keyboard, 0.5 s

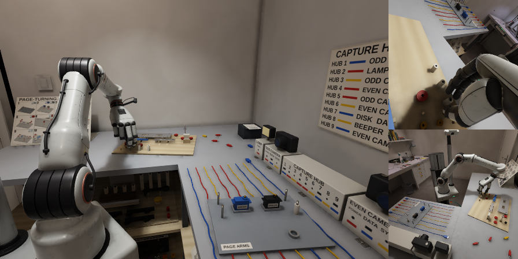R -340 331 922, 0 100 -1, 59 -1 -80, 22, tips 21 45 177, 34 89 178, 9 88 178, -14 57 94, -30 55 85. Base. Camera 380, 0 27 96, 100 0 0

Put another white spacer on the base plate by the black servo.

> f6 x5 thumb -1 4 0 index 1 -3 1 middle 0 -3 0
